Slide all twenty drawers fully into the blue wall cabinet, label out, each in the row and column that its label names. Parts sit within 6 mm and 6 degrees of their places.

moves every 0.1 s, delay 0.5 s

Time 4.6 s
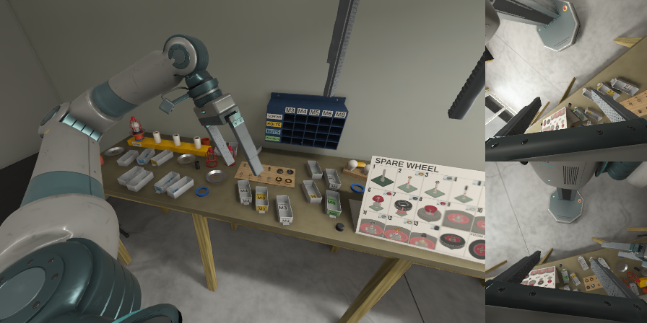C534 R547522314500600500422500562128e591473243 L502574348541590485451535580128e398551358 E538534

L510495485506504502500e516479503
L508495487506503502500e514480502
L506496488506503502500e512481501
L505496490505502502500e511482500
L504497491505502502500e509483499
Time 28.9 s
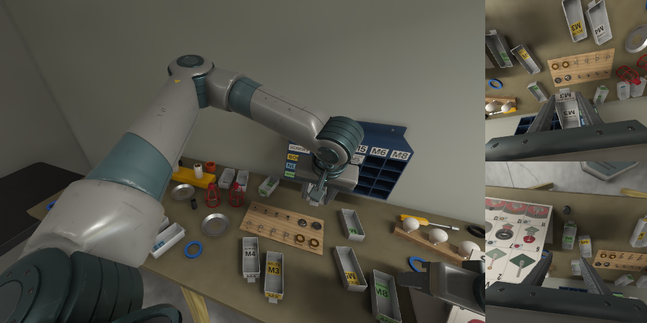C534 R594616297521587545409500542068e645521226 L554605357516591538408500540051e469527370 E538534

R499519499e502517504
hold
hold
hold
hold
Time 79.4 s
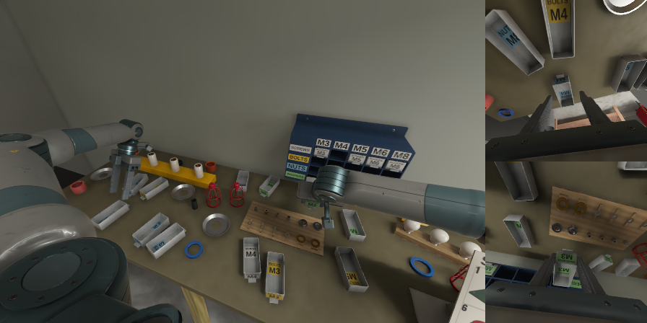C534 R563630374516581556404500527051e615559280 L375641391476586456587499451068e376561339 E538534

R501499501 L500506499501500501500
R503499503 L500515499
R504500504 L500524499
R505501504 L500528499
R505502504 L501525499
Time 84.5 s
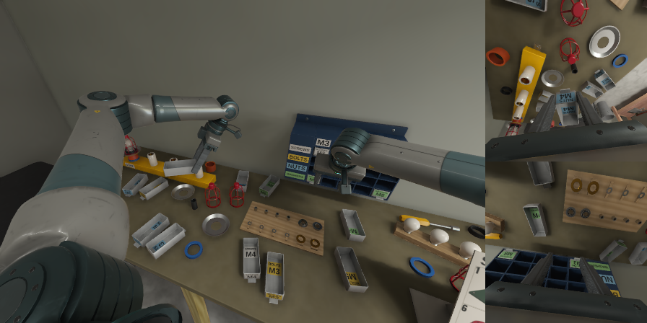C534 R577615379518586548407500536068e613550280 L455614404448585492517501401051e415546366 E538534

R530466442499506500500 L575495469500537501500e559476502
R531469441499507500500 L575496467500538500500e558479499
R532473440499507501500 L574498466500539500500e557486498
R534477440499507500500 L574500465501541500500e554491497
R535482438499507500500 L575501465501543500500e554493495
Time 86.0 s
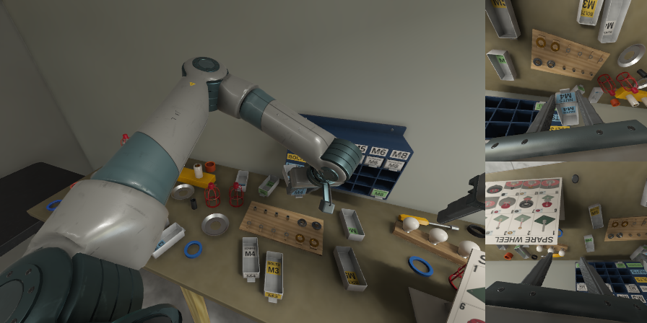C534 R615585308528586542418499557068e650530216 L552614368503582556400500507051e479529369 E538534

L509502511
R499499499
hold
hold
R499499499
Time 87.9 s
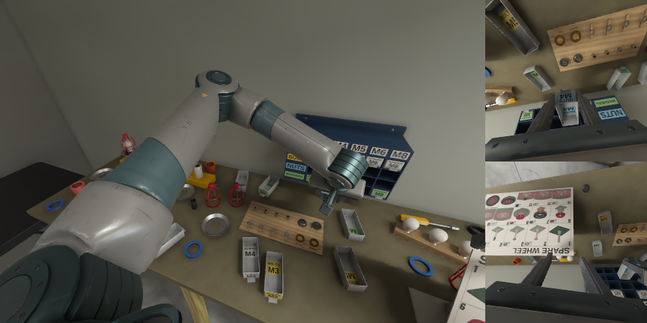C534 R620587300529587541419500558068e653533206 L572620370525582552410500544051e483535369 E538534

L499502506
L498502506
L500500507500499500500
L503498508498498501500e503498499
L508493511495495502500e510495496
L512490515493493503500
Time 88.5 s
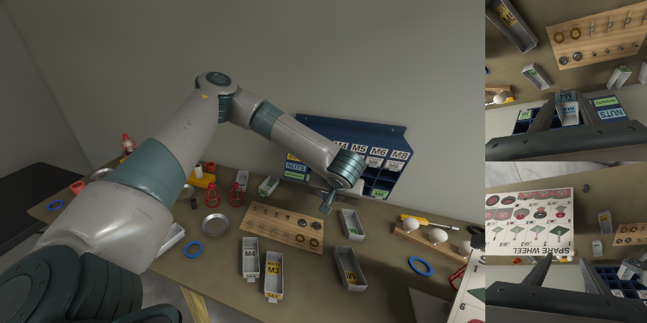C534 R620587300529587541419500558068e653533206 L572621372525581553410501543051e483536370 E538534

L515490524493493503500
L517493533495495502500
L517496538
R498499499 L515497538e509508499
L511498531e508506499
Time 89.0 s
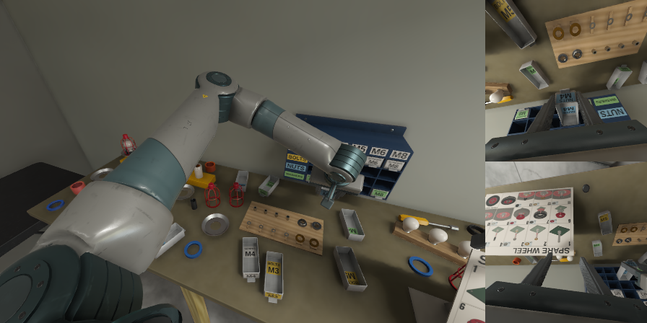C534 R620587300529587541419500558068e653533206 L574620375523583550409501540051e483536370 E538534

L507499521
L503499511
hold
hold
hold
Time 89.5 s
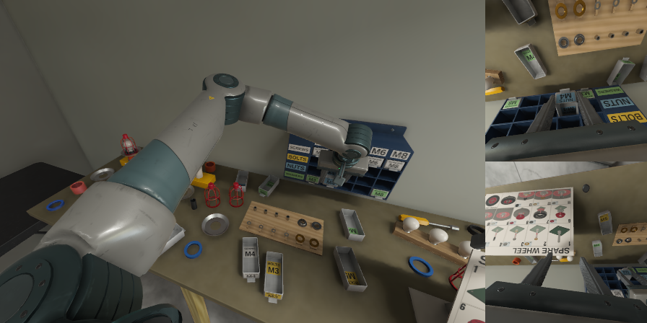C534 R620587300529587541419500558068e653533206 L581618389518587546406500535051e487536368 E538534

hold
L499499499500500500510
L499499499500500500509
hold
hold
L498499496
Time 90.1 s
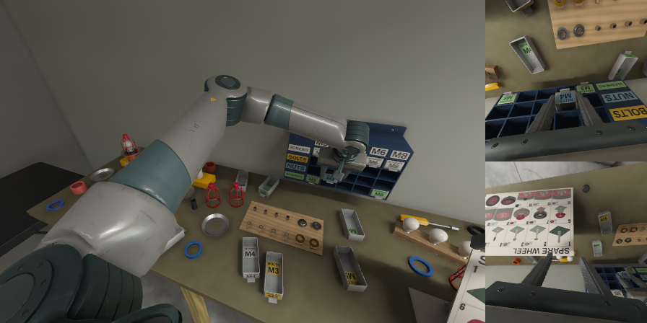C534 R620587300529587541419500558068e653533206 L583618393518587547406500535051e488537368 E538534

L495499489
L493499483
L493499480
L498499481
L506499485
L511500493
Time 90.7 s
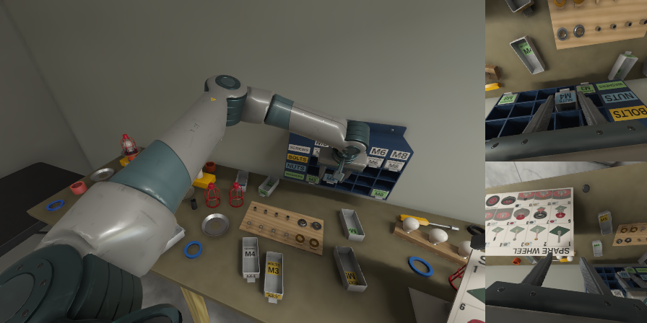C534 R620587300529587541419500558068e653533206 L583618393518587547406500535060e488537368 E538534

L513500504e515502495
L511500514
L509499519
L507498519
L505498515
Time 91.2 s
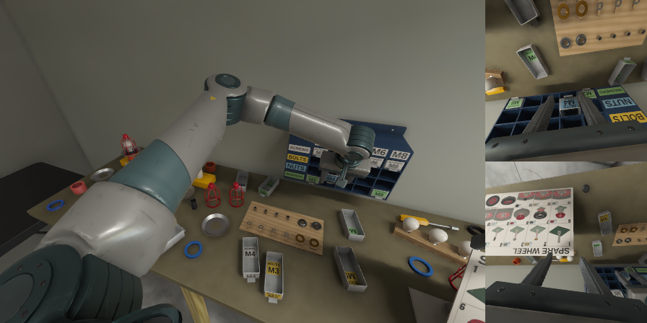C534 R620587300529587541419500558068e653533206 L582618386518586547406500535060e489537368 E538534

L502499508500500500508
L499499498
L498502485
L499506472501499500500
L504513460500497500500e519503493
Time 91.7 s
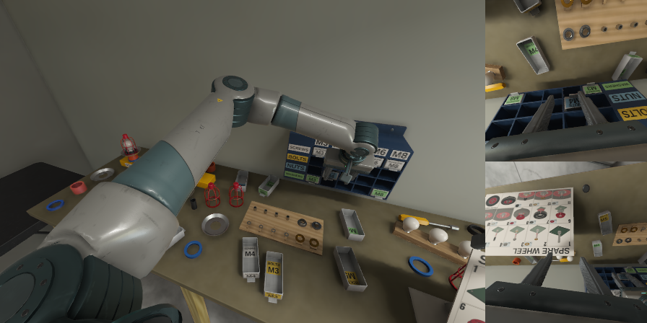C534 R620587300529587541419500558068e653533206 L587618392518587547406500535060e493537367 E538534

L511521451500495500500e531507488
L517527448500493500500e542513483
L522532448500491500500e549520479
L524535451500491500500e549525477
L523535457500491500500e547528476
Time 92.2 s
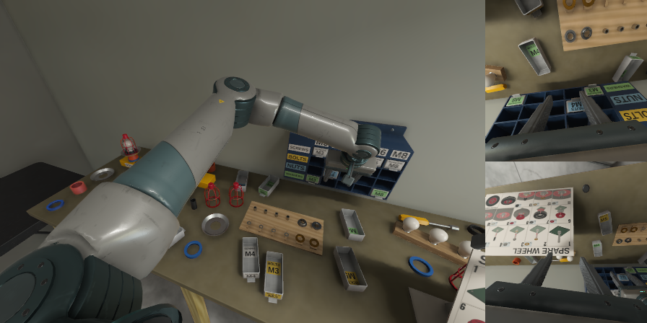C534 R620587300529587541419500558068e653533206 L587620387517587547406500535068e494538366 E538534

L519535465500492500500e539527478
L515531474
L509526483500496499500
L504520491
L501512496
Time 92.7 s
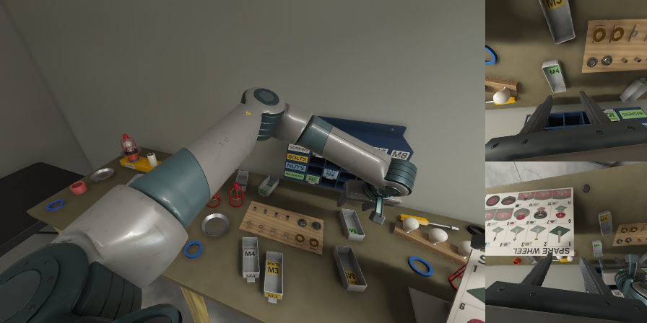C534 R620587300529587541419500558068e653533206 L596633366511587549403500523068e513545358 E538534

L499506499
hold
hold
hold
L498507500
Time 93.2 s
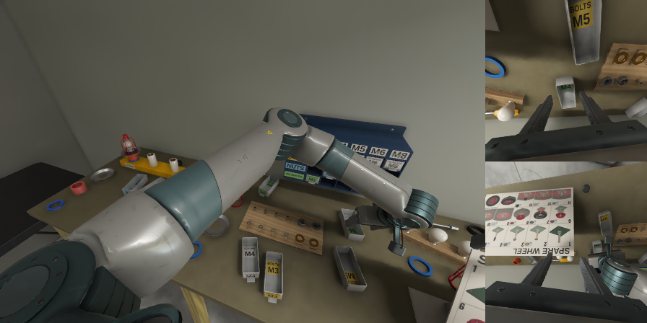C534 R620587300529587541419500558068e652533206 L601644358508587549401500517068e521552353 E538534

L498515500500501500500
L498525500
L499528500e506519496
L499526500
L499519499
L498511499
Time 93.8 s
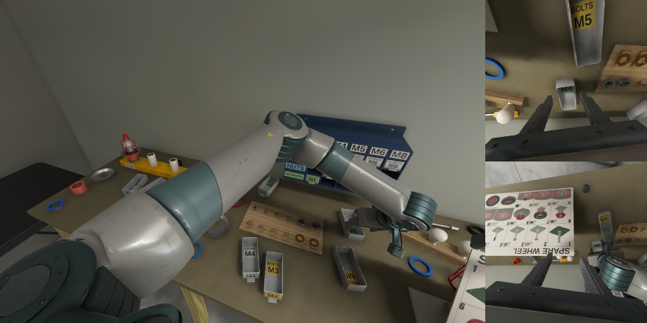C534 R620587300529587541419500558068e653533206 L601645358509587549401500517068e522554353 E538534

L499505499
L499501500
hold
hold
L498499500499500500472
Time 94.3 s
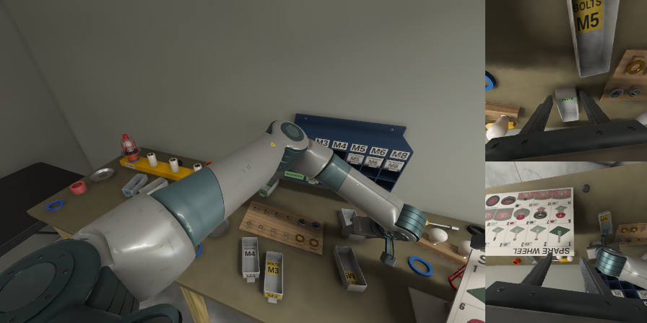C534 R620587300529587541419500558068e653533206 L601656358509587549402500518068e523560352 E538534

hold
hold
L499499500500500500500
hold
hold
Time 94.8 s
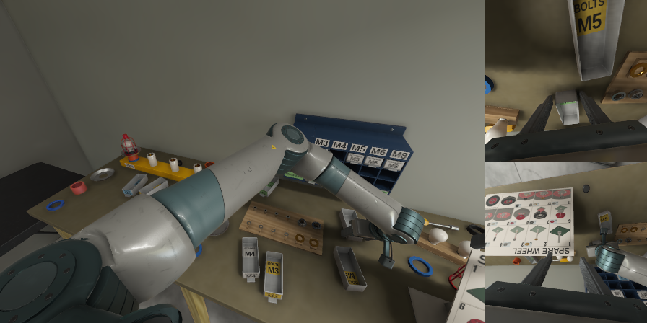C534 R620587300529587541419500558068e653533206 L601657358509587549402500518068e523561352 E538534

hold
L498494499
L498487499
L498476499
L498469497
L495467490e499478500
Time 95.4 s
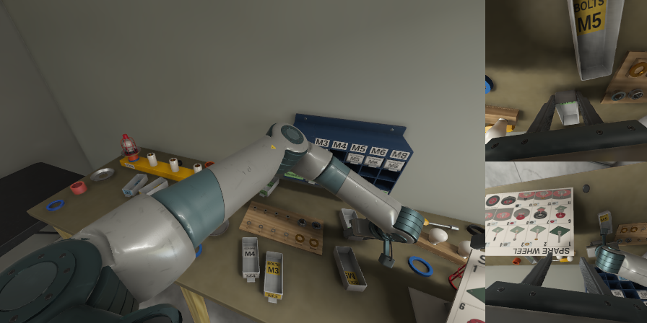C534 R620587300529587541419500558068e653533206 L601657358509587549402500518051e523561352 E538534

L492472483
L490481478
L489490476
L489492479
R498499501 L488491482500501500500
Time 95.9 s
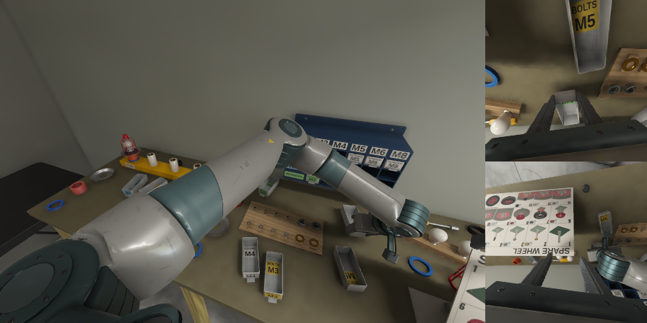C534 R620587300529587541419500558068e653533206 L601649357509587549402500518051e522556353 E538534

R492500502 L479486483500507500500
R484502505500499500500 L468483482500516500500e475481516
R469506511500493500500 L456482484500529500500e455475527
R454509517500486500500 L448484486500539501500e438475534
R438514523500475500500 L446487491500546501500e424479537
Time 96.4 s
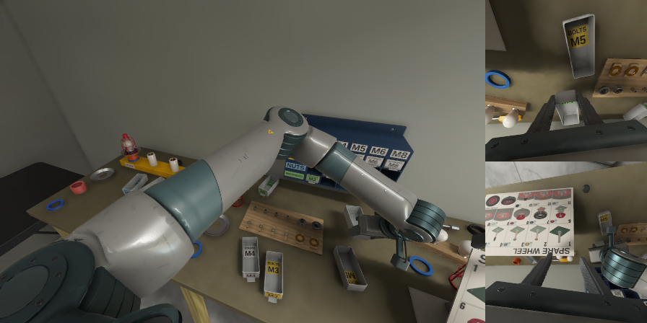C534 R620587300529587541419500558068e652533206 L597643349509587549402500518051e521551353 E538534

R427516527500465500500 L447489494500549501500e415482535
R422519529500457500500 L450490497500551501500e409484530
R421521529500453500500 L453490500500551501500e406483523
R423522528500453500500 L458491502500549500500e410481515
R428522526501454500500 L462492503499546500500
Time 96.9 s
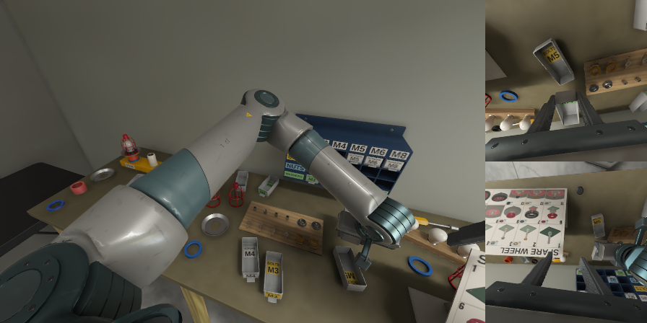C534 R610589304525587543414500550068e652532213 L583637343525586544413500550051e509544360 E538534

R439521522501460501500 L469493503499541500500
R451519517501467501500 L475493503500535500500e465466492
R462517513501473501500 L481494502500530500500
R467516511501477501500 L483494502501527500500
R474516508500482500500 L485495502501525500500e495475491
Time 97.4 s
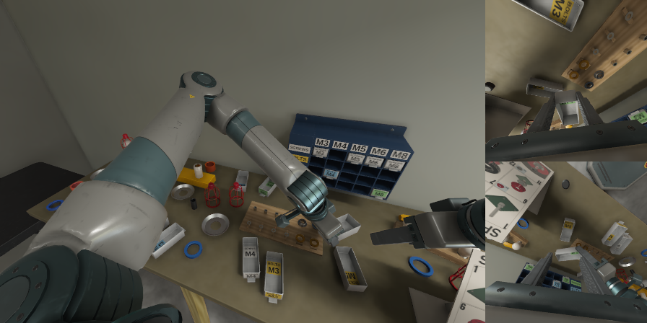C534 R579598316496587549400501492068e649537229 L564634342547587516468500595051e473536372 E538534

R480514506500487500500 L487495503501524500500e487496498
R485514504500491500500 L488495503501523500500e477519506
R487513504500492500500 L488496501500523500500e470536511
R488513503501494500500 L486496500500525500500e469547512
R492513502501496500500 L482495499500530500500e470552511
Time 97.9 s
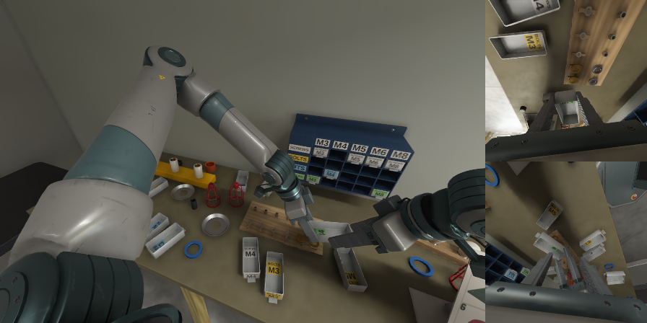C534 R560606323475587543414500449068e645546242 L554631344549587492515501599051e456523369 E538534

R495511500 L478493498500534500500
R498506499 L476492496500533499500
L477492494500527499500
L480494493500518500500
L485495493
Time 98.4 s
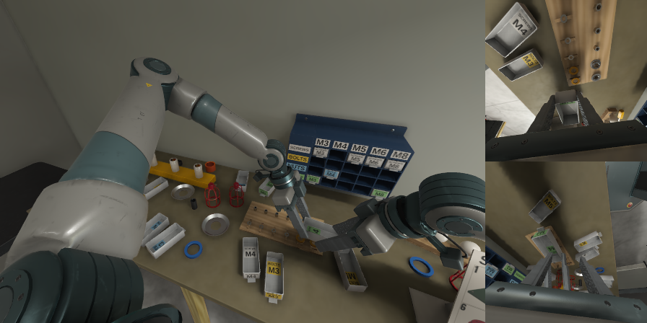C534 R554612325469587539421500438068e643551247 L549630345543587477547500588051e447529371 E538534

L491497495500504500500
hold
hold
hold
hold
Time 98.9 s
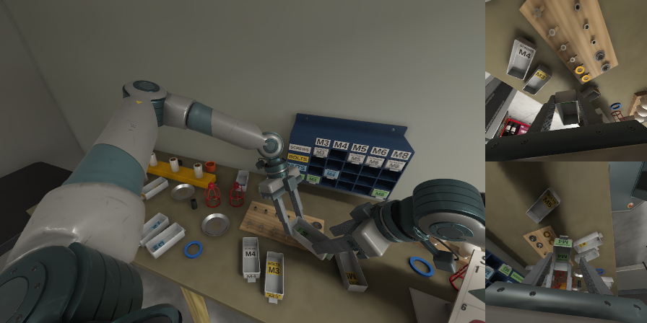C534 R553614325469587539422500437068e642553248 L540627344532587462577500564051e438541372 E538534

hold
R501500498 L501499498
R502500498 L502499498
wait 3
R500499498
hold
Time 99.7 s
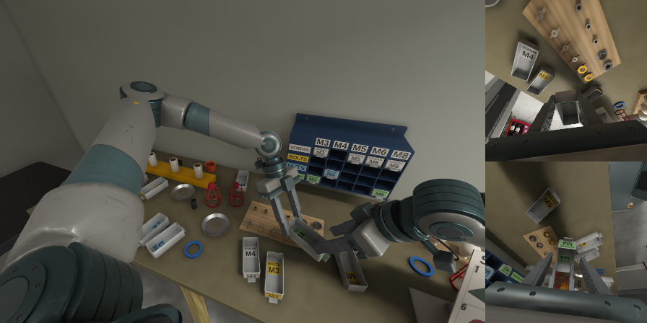C534 R553614325469587539422500437068e642553248 L538627343531587461578500562051e437542372 E538534

hold
R500505499500499500500
R500513499
R500522499
R500528499e501519501
R500527498e500515501
R500522498e499513501 L500499498
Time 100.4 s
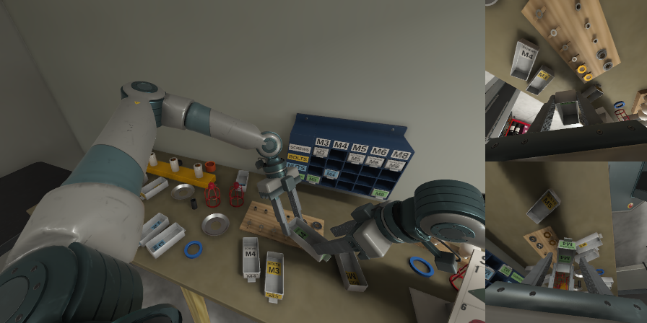C534 R554615325469587539422500437068e643553248 L539627343531587461578500562051e437541372 E538534

R500514498
hold
hold
R500500499
R500500499500500500472
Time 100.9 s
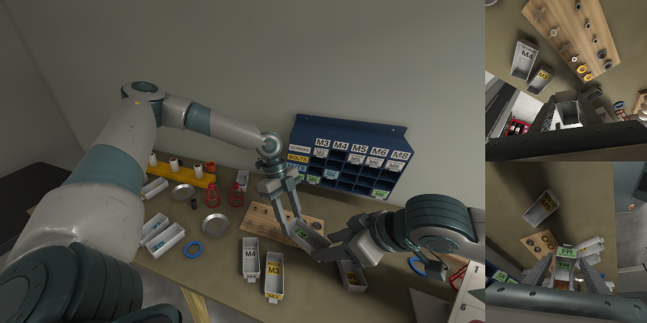C534 R553624325469587539423500437068e642559248 L539627343531587461578500562051e437542372 E538534

hold
R500499498
hold
hold
hold
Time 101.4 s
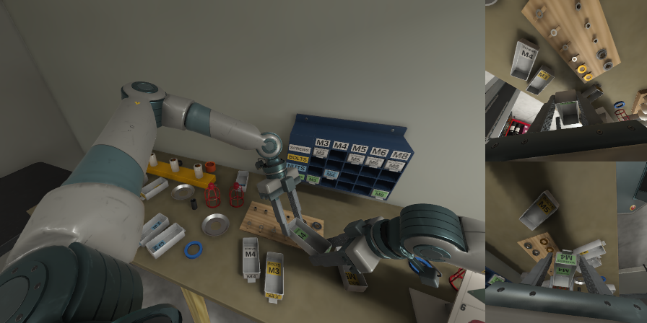C534 R554627325469587539423500437064e642561248 L539627343531587461578500562051e437542372 E538534

L500499499500500500517
hold
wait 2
L499498499
L496495503
L492491508
